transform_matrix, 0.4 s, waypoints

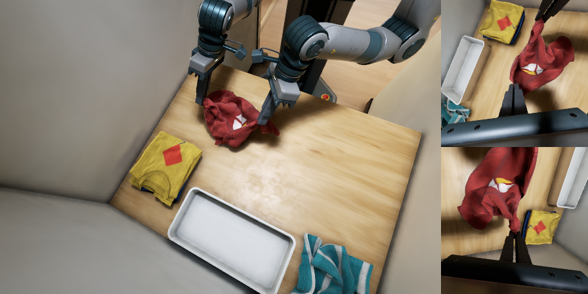R 462 -284 163, 41 -20 -89, 89 -12 44, 6. L 484 -75 168, 37 -22 -90, -88 -39 -26, 2. Camera 789 -23 812, -27 -21 -94, -31 94 -12
right matrix: 0.195 0.891 0.410 0.462 0.972 -0.121 -0.200 -0.284 -0.128 0.438 -0.890 0.163; gripper: 0.006
left matrix: 0.295 -0.883 0.366 0.484 -0.894 -0.390 -0.220 -0.075 0.337 -0.263 -0.904 0.168; gripper: 0.002

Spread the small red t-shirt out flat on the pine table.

right matrix: 0.195 0.891 0.410 0.462 0.972 -0.120 -0.200 -0.284 -0.129 0.438 -0.890 0.163; gripper: 0.007
left matrix: 0.296 -0.880 0.373 0.484 -0.894 -0.392 -0.215 -0.075 0.335 -0.270 -0.903 0.168; gripper: 0.000
